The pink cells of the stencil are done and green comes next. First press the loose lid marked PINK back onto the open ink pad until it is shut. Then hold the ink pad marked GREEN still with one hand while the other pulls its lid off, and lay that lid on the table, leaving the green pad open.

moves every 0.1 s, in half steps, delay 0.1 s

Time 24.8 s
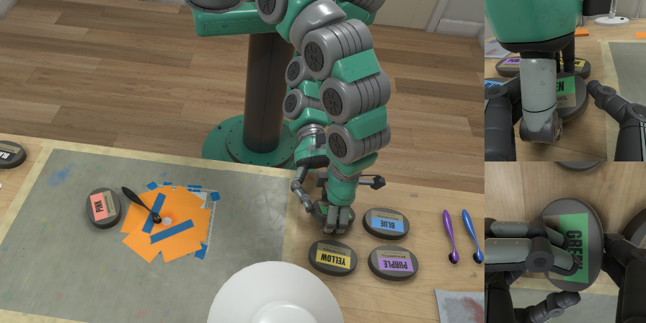C550 R558683368500600500501500400054t500464645i512536646m488534646e528591419 L555676369512522403401512491045t500535646i512474646m488470646e570605457

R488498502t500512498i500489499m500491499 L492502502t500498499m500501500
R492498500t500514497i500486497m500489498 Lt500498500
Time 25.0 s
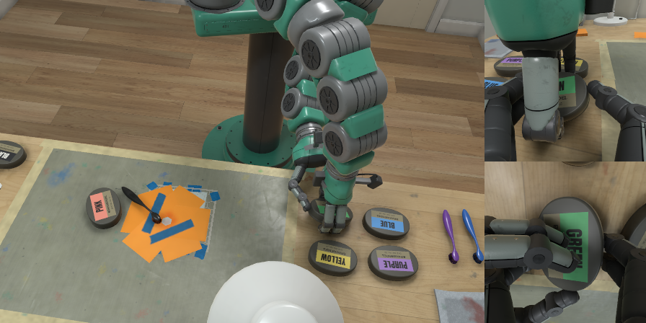C550 R557683368500600500501500400053t500465645i512535647m488533646e528591420 L554676370512522403401512491046t500535645i512474646m488471646e570605457

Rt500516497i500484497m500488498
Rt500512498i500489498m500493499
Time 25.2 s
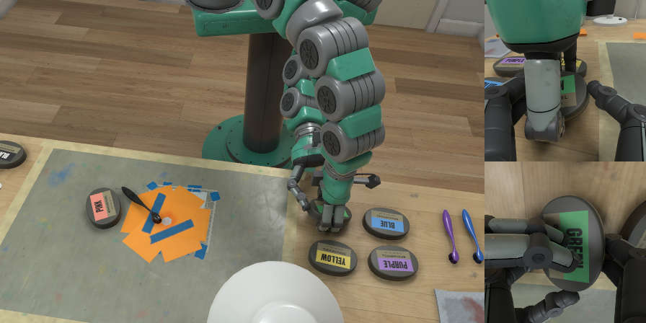C550 R556683368500600500501500400046t500467645i512532646m488528645e528590420 L554676370512522403401512491045t500535645i512474646m488471646e569605458

Rt500508499i500493500m500498501
Rt500505499i500496500m500500501 Lt500499500
Rt500502500i500498500m500499500 Lt500505501i500492501m500493501
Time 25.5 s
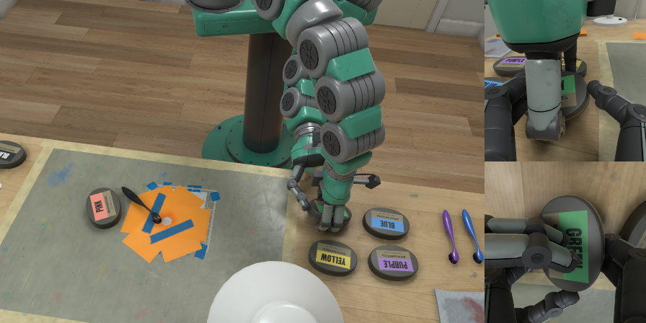C550 R556683368500600500501500400046t500467645i512531646m488527645e528590420 L554676370512522403401511491046t500535645i512474646m488471646e569605458

Rt500500499i500499500m500499499 Lt500517502i500477502m500479502
Rt500499500i500500499m500500499 Lt500524500i500468500m500470500
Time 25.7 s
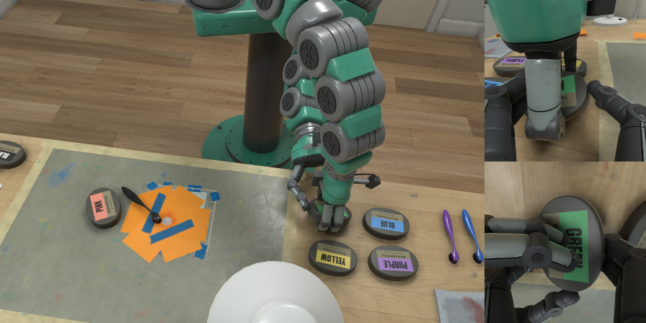C550 R556683368500600500501500400048t500466645i512532646m488529646e528590420 L554676370512522403401511491047t500536645i512473646m488470646e569605458

Rt500499500i500501500m500501500 L500502500t500522499i500473499m500475499
Rt500498500i500502500m500503500
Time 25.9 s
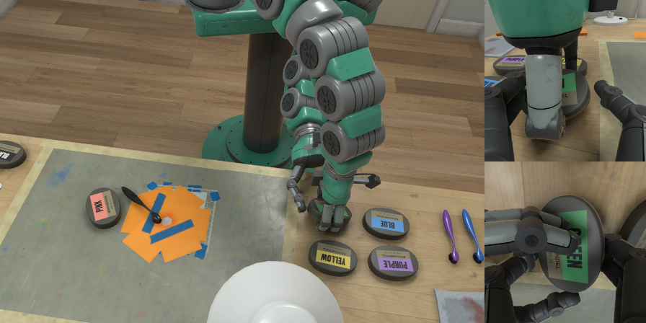C550 R556683368500600500501500400049t500465645i512533646m488528645e528590420 L554676370512523403401511491076t500548647i512456648m488454648e569605457

Rt500495500i500506500m500508500 Li500493499
Rt500488500i500513500m500514501
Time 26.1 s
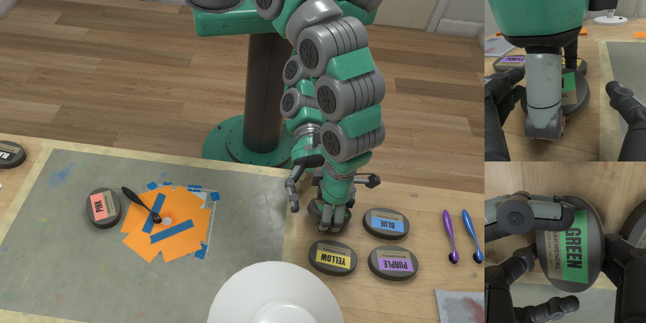C550 R556683368500600500501500400051t500463645i512534646m488529646e528590420 L554676370512523403401511491102t500561646i512441647m488441647e569605458

Rt500487500i500514500m500517501
Rt500491500
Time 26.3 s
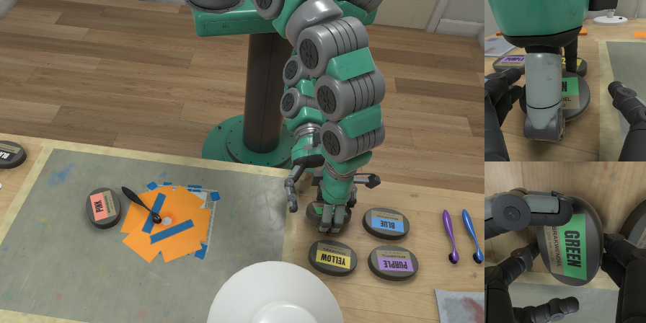C550 R556683368500600500501500400065t500457645i512541646m488538646e528590420 L554676370512523403401511491104t500561645i512440647m488440646e569605458

Ri500505500
hold
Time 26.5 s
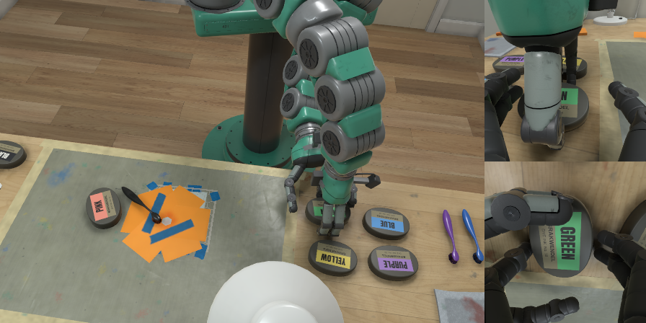C550 R556683368500600500501500400078t500451645i512547646m488546647e528590420 L554676370512523403401511491104t500562645i512440647m488440646e569605458

hold
hold
R506500504 L508502500500506500500
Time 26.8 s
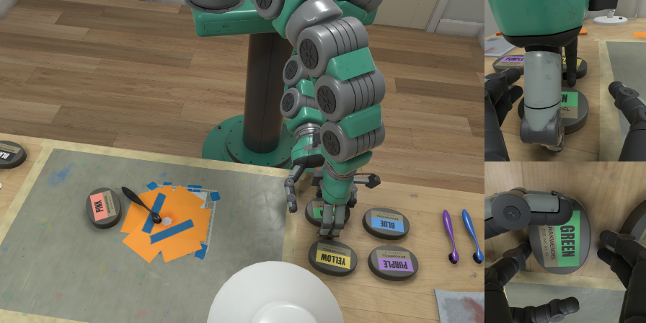C550 R556683368500600500501500400080t500451645i512548646m488547647e528590420 L554676370512523403401511491104t500562645i512440647m488440646e569605458

R512500506 L518506502500514500500
R514502508500502500500 L522508502500516502500
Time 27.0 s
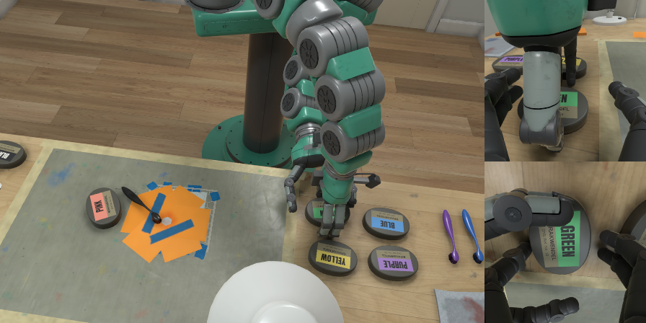C550 R556683368500600500501500400080t500451645i512548646m488547647e528590420 L554677370510523403401511492104t500562645i512440647m488440646e571605457

R510504506 L518510504500516502500
R504504502 L510514504
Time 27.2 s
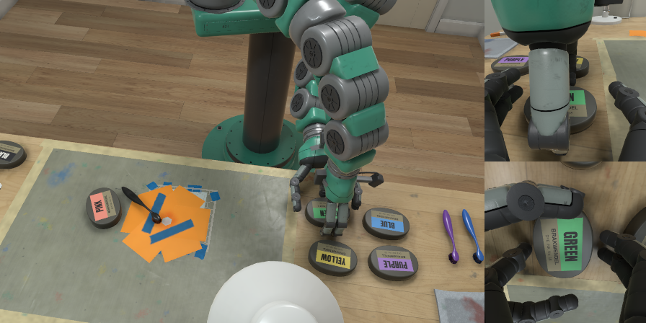C550 R558683369500600500501500400080t500451645i512548646m488547647e529590420 L557677370505522403401511498104t500562645i512440647m488440646e578606456

L506520502500504500500
Rm500501500 L502522500500502500500
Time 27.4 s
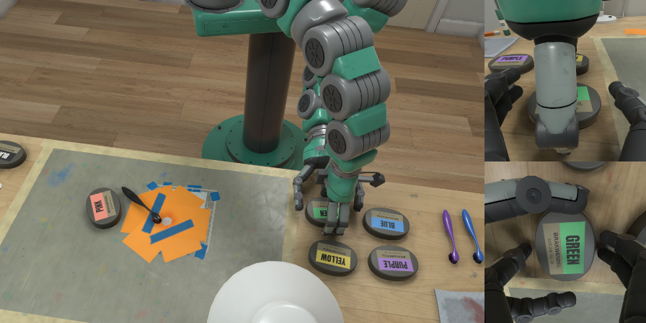C550 R558683369500600500500500400080t500451645i512548646m488547646e529590421 L558679370500523403401511502104t500562645i512440647m488440646e581608455

L502518500
L500510500
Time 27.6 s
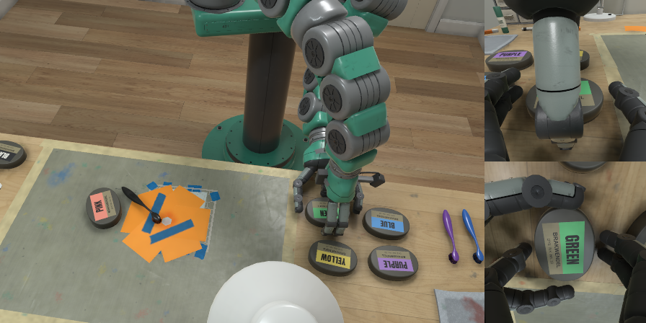C550 R558683369500600500500500400080t500451645i512548646m488547646e529590421 L558681370500522403401511503104t500562645i512440647m488440646e581609455

hold
hold
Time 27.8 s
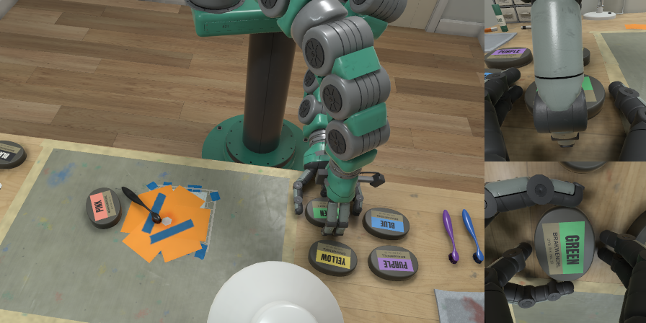C550 R558683369500600500500500400080t500451645i512548646m488547646e529590421 L558682370500522403401511503104t500562645i512440647m488440646e581610455

hold
Rm500502500 Lt500492500i500505500m500506500
L498502500t500487500i500511500m500512500
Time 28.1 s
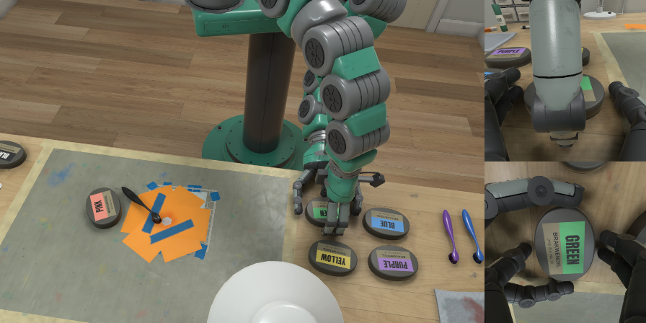C550 R558683369500600500500500400080t500451645i512548646m488547646e529590421 L558682370500522403401511503104t500562645i512440647m488440646e581610455

L496502500t500487500i500512500m500513500
L496500500i500512500m500501500
